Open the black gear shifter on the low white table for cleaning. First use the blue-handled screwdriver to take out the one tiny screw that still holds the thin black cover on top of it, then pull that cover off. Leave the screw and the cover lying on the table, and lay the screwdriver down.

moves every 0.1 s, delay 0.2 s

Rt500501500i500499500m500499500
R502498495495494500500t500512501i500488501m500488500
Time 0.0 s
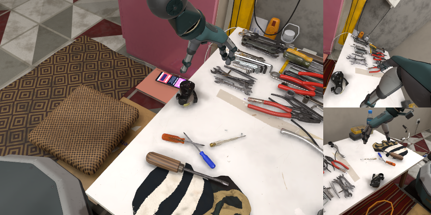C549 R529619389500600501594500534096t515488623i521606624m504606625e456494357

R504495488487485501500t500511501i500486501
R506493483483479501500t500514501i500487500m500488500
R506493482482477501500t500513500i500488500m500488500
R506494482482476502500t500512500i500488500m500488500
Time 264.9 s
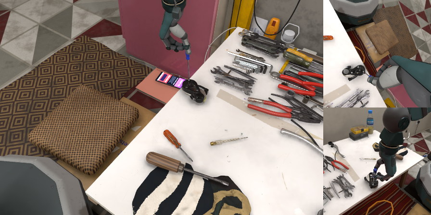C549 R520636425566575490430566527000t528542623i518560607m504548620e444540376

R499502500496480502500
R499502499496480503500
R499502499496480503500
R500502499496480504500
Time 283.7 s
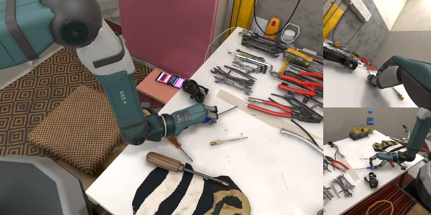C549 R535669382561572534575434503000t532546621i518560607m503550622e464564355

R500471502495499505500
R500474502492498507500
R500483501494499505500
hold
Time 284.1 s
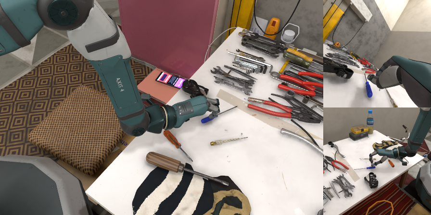C549 R535660383557576531578438507000t532546621i518560607m503549621e462556354

R500500501500500501500
hold
R500500500
Rt499494501i498515503m502492488
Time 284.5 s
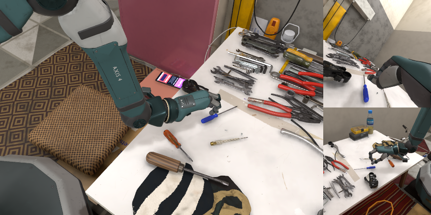C549 R535658383554579529580441509000t532546621i518560607m503549621e460549354

Rt487466503i496527516m503492461
Rt483445502i497540516m502495459
Rt486454501
Rt493472497i501515501
Rt498489497m500501496
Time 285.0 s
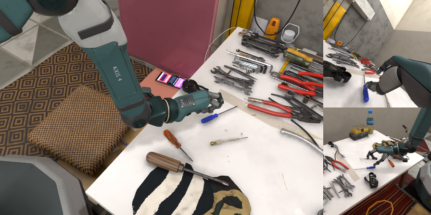C549 R535658383554579529580441509033t522517626i514588623m506540586e460549354

Ri501503500m500502496
hold
hold
R498494505497498503500t500504501i500496501
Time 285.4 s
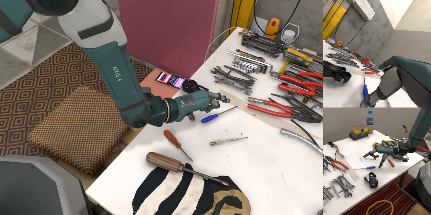C549 R535658383554579529580441509070t516488623i515604624m506543575e460549354

R497489511495497507500t500516501i500483499
R496488514494496508500t500517499i500484498
R496490515494496508500t500514496i500487492
R496491516494496508500t500510489i501487484
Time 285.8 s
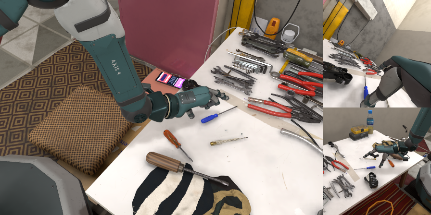C549 R534655385550582527583445513063t516493624i515598625m506544574e458545354

R496491517494496508500t500511484i500489486
R496493517494495508500t501510487i501490491
R496495517494495508500t501512493i501491498
R496497518494495508500t501510498i502488500
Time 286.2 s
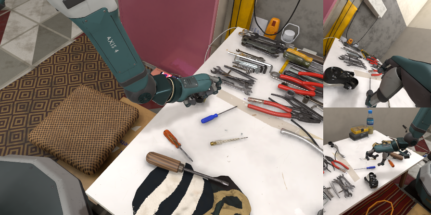C549 R532652391539589523587457522034t516512614i516577610m506544574e454538356

R495499518494495508500t501511499i501490500
R495500519494495508500i500495500
R495500521494495508500t500505500i500497500
R494501521494495508500t499500500i500499500
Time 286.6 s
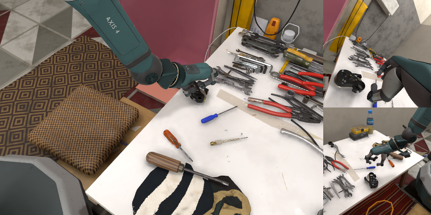C549 R530651398527595517590469532015t517525607i518565608m506544574e451534359

R494502522495494507500t500496499i501496499m500500499
R494503522495494507500t500500499i500499500m500500501
R494503523494494507500t500501499i500499499m500500501
R494504523494494507500t500504499i500498499m500500498
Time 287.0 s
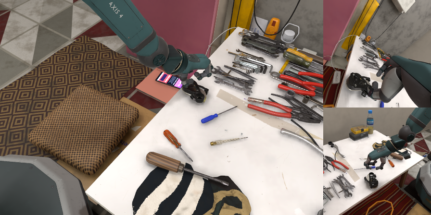C549 R527652406515598510589482541010t517528606i518563608m506544574e449534362

R495507522495495507500t500500501i500500499m501500500
R495515518496496506500t500501500i500498500m500500499
R497520513497497504500t501501501i500502501m500500502
R498516507
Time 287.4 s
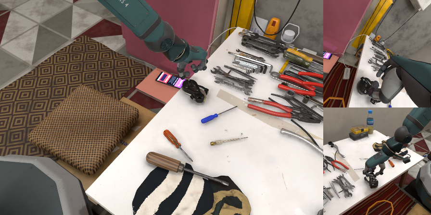C549 R525654415504600503587495549007t517530606i518561607m506544573e449537367

R499506503t500501500
R499500501500500500500
hold
hold
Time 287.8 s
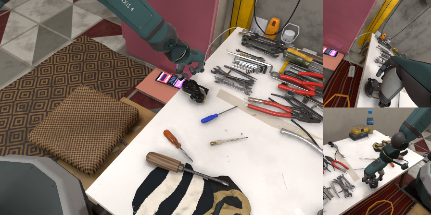C549 R524660419500600500586500552007t518531606i518562608m506544574e450542370

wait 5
R501505500
R501509500
R500510499
R500508499
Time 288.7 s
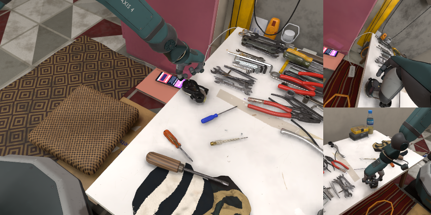C549 R524661419500600500586500552007t518531606i518563608m506544574e450543370

R500506500
R500505500
R500503500
hold
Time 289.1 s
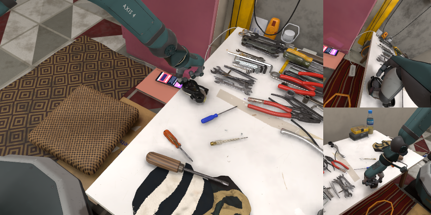C549 R524664419500600500586500552007t518531606i518563608m506544575e451546370

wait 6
R500501500
hold
hold
hold
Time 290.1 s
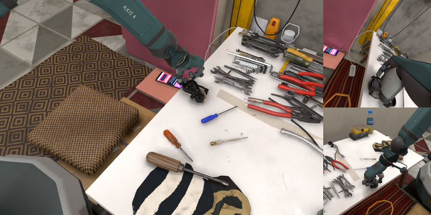C549 R524665419500600500586500552007t518531606i518563608m506544575e451546371

Rt500505500i500495500
hold
Ri500495500
Ri501495500
Ri501495500
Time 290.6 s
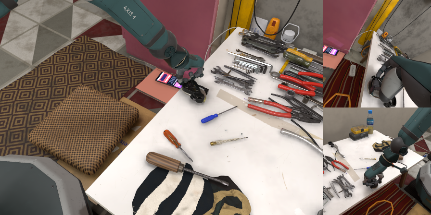C549 R524665419500600500586500552002t518535606i518559608m506544574e451546371

Rt500496500i501495500
Rt500498500i500499499
Rt500501499i500498498m500500498
Rt500504499i500497498m500500497
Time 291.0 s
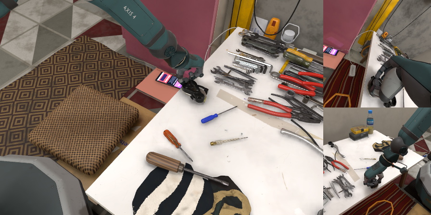C549 R524665419500600500586500552000t518535606i519554608m506544574e451546371

Rm500500497
Rt500503499m500500497
Ri500498499m500500497
Rt500503499m500500497
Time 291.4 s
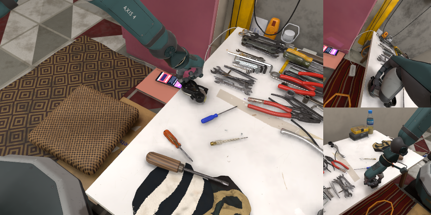C549 R524665419500600500586500552000t518537606i519552607m506544572e451546371

Rm500500497
Rm500500497
Rt501503499m500500497
Ri501497499
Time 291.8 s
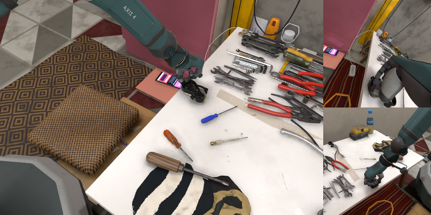C549 R524665419500600500586500552000t517537606i519552607m507544568e451546371

Rm500501498
R500499500
R500497500
R500494500
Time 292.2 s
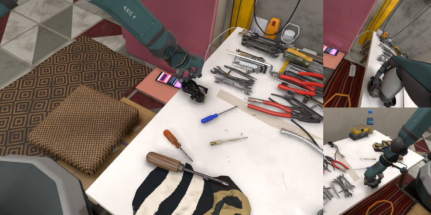C549 R524665419500600500586500552000t518537606i520551607m507544565e451546371

R500492500
R500491500
R500491500
R500490500
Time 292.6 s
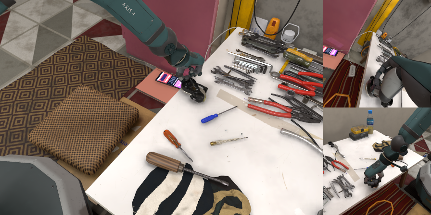C549 R524663419500600500586500552000t518537606i520551607m507545564e451545370

R500492500
hold
hold
hold
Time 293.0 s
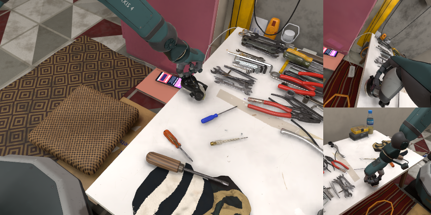C549 R524659419500600500586500552000t518537606i520551607m507545564e450542370

hold
hold
R511500490500502500500
R522500481500505500500
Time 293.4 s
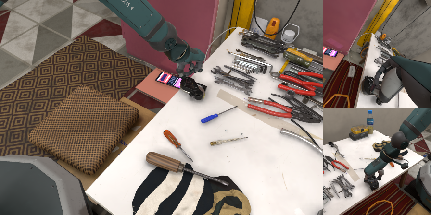C549 R524659419500600500586500552000t518537606i520551607m507545564e450542370

R527500476500506500500
R527501476500506500500
R527501475500506500500
R528501474500506500500
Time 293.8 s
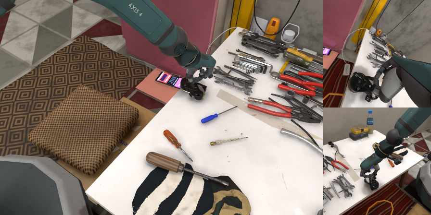C549 R532659411500600500589500546000t518537606i520551607m507545564e453544366

R527502474500505500500
R527503475500505499500
R526506474500505499500
R526507474500505500500
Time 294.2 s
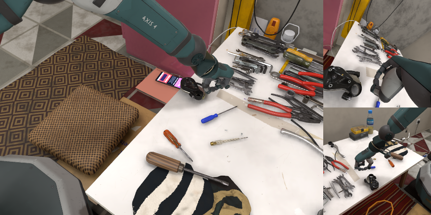C549 R544660401499600500592501539000t518537606i520551607m507545564e457548361

R525509475500505500500
R524511476500505499500
R520513480500504499500
R516513484500503500500
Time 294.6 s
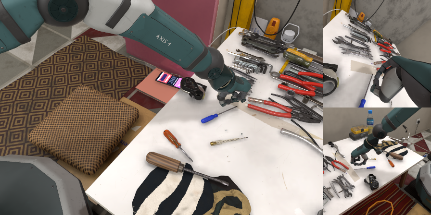C549 R554663391500600500595500532000t518537606i520551607m507545564e462555356

R510512489
R506510493500501499500
R504509496
R503507497
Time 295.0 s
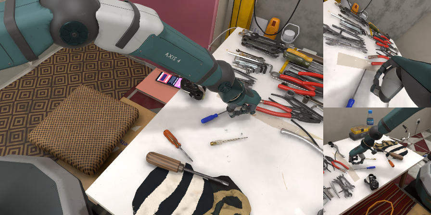C549 R560668385499600500596501528000t518537606i520551607m507545564e465564353

R501505498500501500500
R501502498
R501502498
R500502498
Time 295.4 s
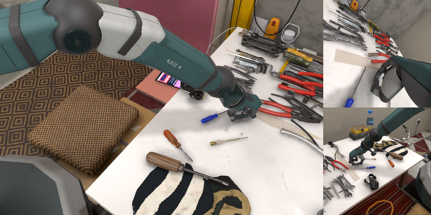C549 R561671384500600500596500527000t518537606i520551607m507545564e465567353

hold
hold
hold
Ri500496498
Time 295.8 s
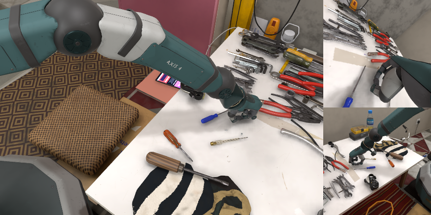C549 R561672383500600500596500527000t518538606i520551607m507545564e465567353

R500500500
hold
hold
Rt500502500i500498499
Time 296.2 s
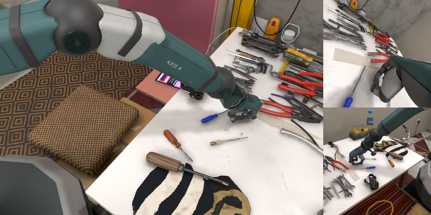C549 R561671383500600500596500527000t518537606i519551608m507545564e465567353

Rt500500499i501500500
Rt500498500i500502500
Rt500495501i499505500
Rt500492501i498511500m500499502
